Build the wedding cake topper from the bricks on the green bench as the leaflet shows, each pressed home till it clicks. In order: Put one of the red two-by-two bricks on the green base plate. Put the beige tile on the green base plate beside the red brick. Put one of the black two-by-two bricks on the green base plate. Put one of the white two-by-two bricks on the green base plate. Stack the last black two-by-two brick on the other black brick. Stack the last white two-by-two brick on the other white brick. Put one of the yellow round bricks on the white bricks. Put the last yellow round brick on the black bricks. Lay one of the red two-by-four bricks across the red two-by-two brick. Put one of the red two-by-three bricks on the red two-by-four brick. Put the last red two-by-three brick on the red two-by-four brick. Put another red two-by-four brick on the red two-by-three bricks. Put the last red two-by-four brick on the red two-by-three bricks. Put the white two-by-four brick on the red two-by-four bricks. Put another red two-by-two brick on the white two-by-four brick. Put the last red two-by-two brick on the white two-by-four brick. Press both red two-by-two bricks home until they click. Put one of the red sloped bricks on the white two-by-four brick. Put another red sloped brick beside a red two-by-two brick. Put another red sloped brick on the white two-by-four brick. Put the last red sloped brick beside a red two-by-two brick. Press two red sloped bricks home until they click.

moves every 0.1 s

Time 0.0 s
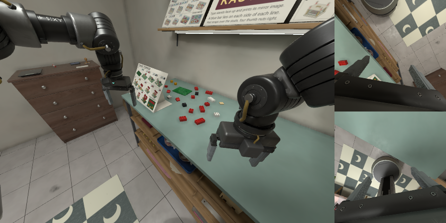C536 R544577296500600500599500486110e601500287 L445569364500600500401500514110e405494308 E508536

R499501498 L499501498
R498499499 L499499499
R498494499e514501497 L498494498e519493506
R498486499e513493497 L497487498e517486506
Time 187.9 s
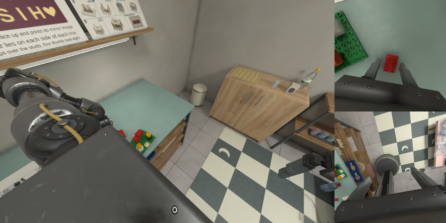C547 R581573259500600500577500436110e633500215 L417675329507598480406500465052e381554329 E540547

L502504498
hold
hold
hold
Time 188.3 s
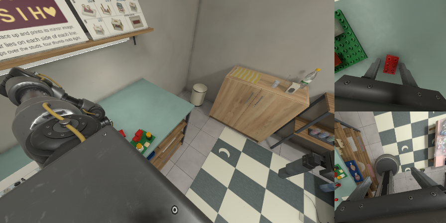C547 R581573259500600500577500436110e633500215 L418676329508598481406500465052e381555330 E540547

L501500498500500500460
L501500498500500500460
L501500498500500500460
L502500499500500501460
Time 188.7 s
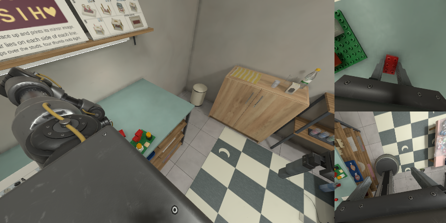C547 R581573259500600500577500436110e633500215 L417676329508598481406501465032e381554330 E540547

L502500499499500501467
hold
L501501499500500500500
hold
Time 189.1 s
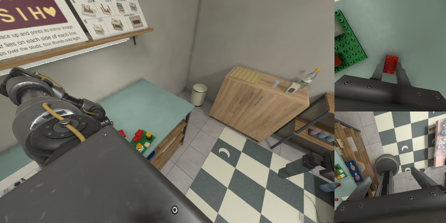C547 R581573259500600500577500436110e633500215 L418676329507598481406500465030e382555330 E540547

hold
hold
hold
L501492499
L502481500500502500500
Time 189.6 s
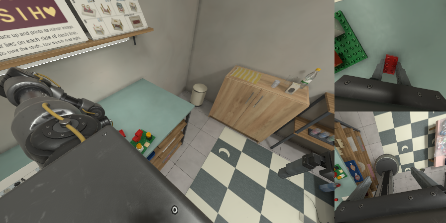C547 R581574259500600500577500436110e633500215 L417675329507598481406500465030e381554329 E540547

L509468503501510500500
L519462504501519500500
L536467507501530501500
L550476510501537501500
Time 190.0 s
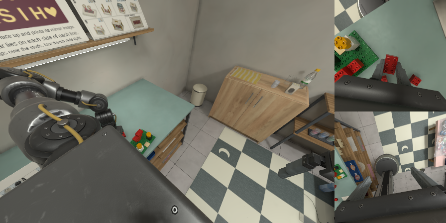C547 R581573259500600500577500436110e633500216 L426661332502598482400501494030e380552328 E540547

L558479518500543501500
L554478524499544501500
L542485522498536501500
L528495516498524501500
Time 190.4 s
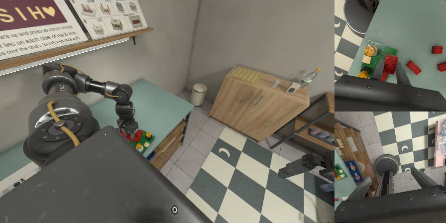C547 R581574259500600500577500436110e632500214 L444654340491598482411500545030e398557347 E540547

L514506507499512501500
L506512502
L502511498
hold
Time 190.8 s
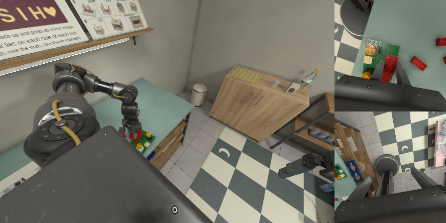C547 R581573259500600500577500436110e633500215 L446657342490598483414500551030e405559351 E540547

hold
hold
hold
hold
hold
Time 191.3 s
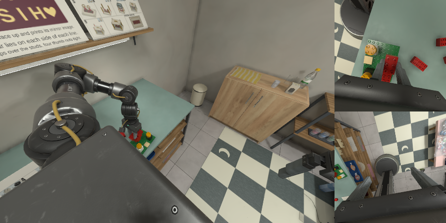C547 R581573259500600500577500436110e633500215 L446657342490598483414500551030e404559351 E540547

hold
hold
hold
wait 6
L502502498
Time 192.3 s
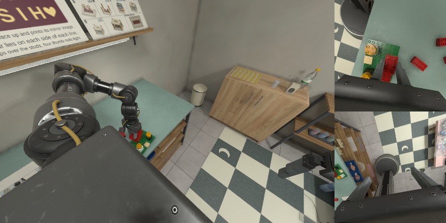C547 R581573259500600500577500436110e633500215 L446657342490598483414500551030e404559351 E540547

L501504498499500500500
L501509498
L501512498
L502512499
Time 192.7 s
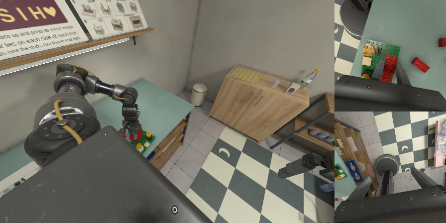C547 R581573259500600500577500436110e633500215 L446661341490598482414501551030e405560351 E540547

L503509499
L503505500
L502503499
L502503499
